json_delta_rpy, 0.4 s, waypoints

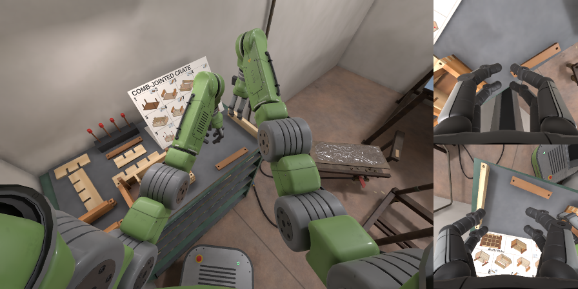R 652 -43 230, 0 0 -100, -89 46 0, 69, tips 18 -42 146, 18 42 146, -18 42 147, -18 -42 147. L 545 76 159, 0 0 -100, 8 -100 0, 14, tips 19 15 147, 18 -15 146, -18 -15 146, -18 15 146. Base. Head 6 54. Camera 108 7 733, 58 6 -82, 10 -100 0

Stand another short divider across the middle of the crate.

{"right": {"position": {"x": 0.4, "y": 0.4, "z": -94.1}, "thumb": {"thumb_x": 0.0, "thumb_y": -0.1, "thumb_z": 0.0}, "index": {"index_x": 0.0, "index_y": -0.1, "index_z": 0.1}, "middle": {"middle_x": 0.0, "middle_y": -0.1, "middle_z": 0.1}, "ring": {"ring_x": 0.0, "ring_y": -0.2, "ring_z": 0.1}}, "left": {"position": {"x": 0.6, "y": -0.2, "z": -94.2}, "index": {"index_x": 0.0, "index_y": 0.6, "index_z": 0.2}, "middle": {"middle_x": 0.0, "middle_y": -0.3, "middle_z": -0.1}, "ring": {"ring_x": 0.0, "ring_y": 0.3, "ring_z": -0.1}}, "base": {"forward": 0.1, "left": 0.0, "turn_left": 0.0}}
